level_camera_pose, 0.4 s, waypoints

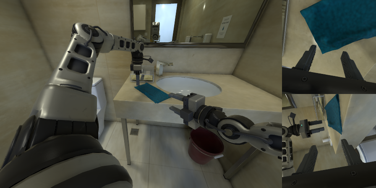R 135 239 340, -48 21 85, 17 97 -14, 54. L -20 253 598, 0 100 0, 2 0 -100, 56. Camera 1105, 0 51 86, 100 0 0
R534560335452521585517597486054 L495563399500600500502500400056

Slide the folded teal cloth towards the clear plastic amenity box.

R541551324451521585517597486060 L500560394500600500548500412080
